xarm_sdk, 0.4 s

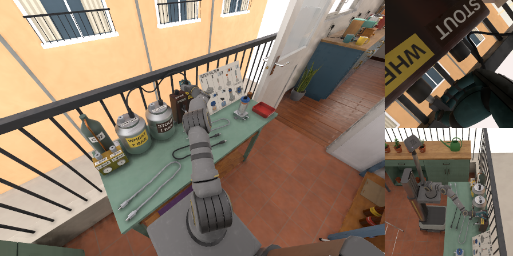R 690 -368 1027, 77 -64 1, 64 77 0, 11, tips 12 25 104, 18 48 105, 4 49 104. Base. Camera 3 110 1490, 54 -42 -73, -61 -79 0
arm.set_servo_cartesian([689.9, -368.5, 1027.1, 11.1, 89.7, -28.8])
arm.set_gripper_position(121)
arm.move_thumb(11.8, 24.7, 104.0)
arm.move_index(17.7, 48.5, 105.1)
arm.move_middle(3.6, 49.0, 104.4)
base.move(0.0, 0.0, 0.0)

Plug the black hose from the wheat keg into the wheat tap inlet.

arm.set_servo_cartesian([685.2, -373.2, 1021.4, 10.9, 89.9, -29.0])
arm.set_gripper_position(5)
arm.move_thumb(20.1, 64.1, 81.4)
arm.move_index(16.1, 21.5, 89.6)
arm.move_middle(3.6, 37.0, 98.4)
base.move(0.0, -0.1, 0.0)
